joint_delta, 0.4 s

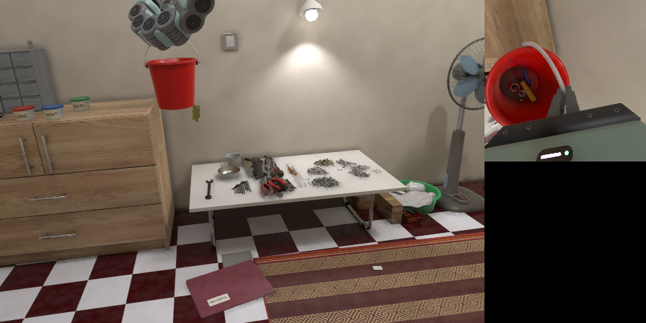R joints -23 10 -23 33 -60 -33 72, 690 180 1034, 70 4 -71, 71 4 70, 7. Torso joints 290. Base. Camera -1153 4 1065, 94 -7 -34, -9 -99 -6

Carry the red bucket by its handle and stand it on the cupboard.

R537534479470524490496493 B500500500
